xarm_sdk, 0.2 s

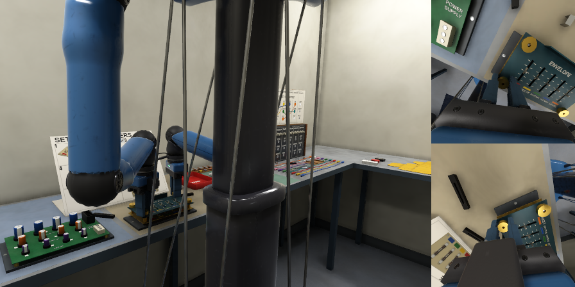R 364 -152 55, 0 0 -100, -97 23 0, 22. L 280 25 56, 0 0 -100, 35 -94 0, 24. Base. Camera -480 417 408, 73 -67 -15, -67 -74 2
right.set_servo_cartesian([364.3, -151.6, 55.5, 180.0, -0.1, -103.1])
right.set_gripper_position(201)
left.set_servo_cartesian([279.8, 24.9, 55.8, -179.8, 0.0, 20.5])
left.set_gripper_position(215)
base.move(0.0, 0.0, 0.0)

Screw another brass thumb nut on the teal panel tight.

right.set_servo_cartesian([363.3, -152.1, 55.2, 180.0, -0.1, -132.1])
right.set_gripper_position(0)
left.set_servo_cartesian([278.5, 22.8, 55.6, -180.2, 0.2, -8.5])
left.set_gripper_position(0)
base.move(-0.1, 0.2, 0.0)
